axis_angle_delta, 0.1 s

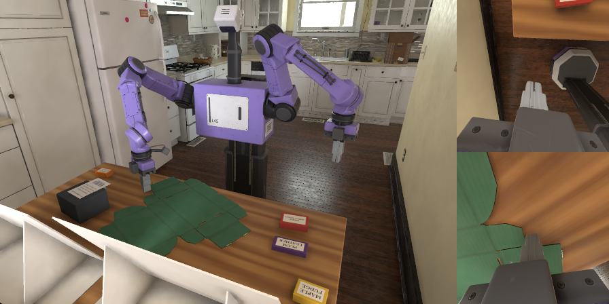R 518 -149 27, 1 0 -100, -41 -91 0, 0. L 296 481 174, 0 0 -100, -14 -99 0, 1. Base. Camera 1225 523 582, -83 -39 -41, -42 91 -1

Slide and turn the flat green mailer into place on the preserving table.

right position: 0.2 -0.2 -0.2; rotation: 0.64 0.76 0.10 0.2; gripper: 0.0
left position: 4.5 -4.6 -2.1; rotation: 0.00 0.00 -1.00 3.0; gripper: 0.0
